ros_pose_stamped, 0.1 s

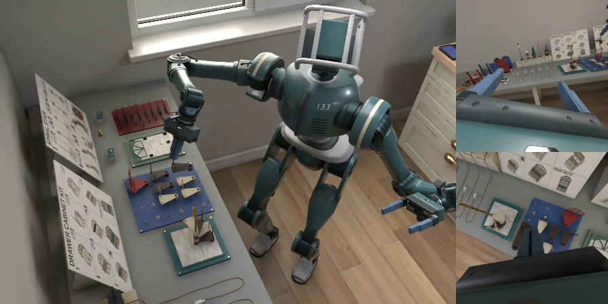R 494 -285 249, 52 2 -85, 3 -100 0, 3. L 319 435 287, 86 -51 -7, -49 -77 -41, 110. Base. Camera 1294 454 1411, -58 -38 -73, -58 82 4
right_pose: {position: {x: 0.4935, y: -0.2845, z: 0.2488}, orientation: {x: -0.963, y: -0.014, z: -0.269, w: 0.004}}
right_gripper: {position: 0.0026}
left_pose: {position: {x: 0.3193, y: 0.4348, z: 0.2870}, orientation: {x: 0.648, y: -0.340, z: 0.681, w: 0.037}}
left_gripper: {position: 0.1100}
base: {forward: 0.0000, left: 0.0000, turn_left: 0.000}

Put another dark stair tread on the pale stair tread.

right_pose: {position: {x: 0.5294, y: -0.2504, z: 0.2726}, orientation: {x: -0.962, y: 0.008, z: -0.274, w: -0.002}}
right_gripper: {position: 0.0000}
left_pose: {position: {x: 0.3193, y: 0.4350, z: 0.2869}, orientation: {x: 0.648, y: -0.340, z: 0.681, w: 0.038}}
base: {forward: -0.0001, left: -0.0003, turn_left: 0.000}
